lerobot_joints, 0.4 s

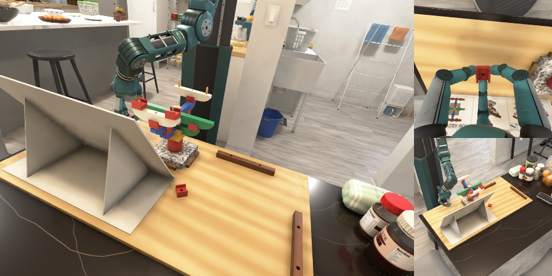R joints 45 11 70 -40 -87 -78, 277 -292 80, 1 0 -100, 79 62 0, 25, tips 0 -22 152, 20 11 152, -16 9 150. Torso joints 831. Base. Camera 955 -104 444, -83 13 -54, 8 99 12
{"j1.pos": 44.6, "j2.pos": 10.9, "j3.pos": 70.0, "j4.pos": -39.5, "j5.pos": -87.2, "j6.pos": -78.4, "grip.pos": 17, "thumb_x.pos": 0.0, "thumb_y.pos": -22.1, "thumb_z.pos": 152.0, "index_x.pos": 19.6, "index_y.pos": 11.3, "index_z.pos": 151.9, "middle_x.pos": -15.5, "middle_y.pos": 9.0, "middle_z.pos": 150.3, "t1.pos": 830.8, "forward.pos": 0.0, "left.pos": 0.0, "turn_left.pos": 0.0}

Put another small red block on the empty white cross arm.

{"j1.pos": 38.2, "j2.pos": 8.1, "j3.pos": 94.8, "j4.pos": -40.9, "j5.pos": -101.1, "j6.pos": -96.3, "grip.pos": 6, "thumb_x.pos": 0.0, "thumb_y.pos": -9.5, "thumb_z.pos": 146.5, "index_x.pos": 5.1, "index_y.pos": 1.3, "index_z.pos": 144.4, "middle_x.pos": -6.9, "middle_y.pos": 3.9, "middle_z.pos": 145.7, "t1.pos": 830.8, "forward.pos": -0.1, "left.pos": 0.0, "turn_left.pos": 0.0}
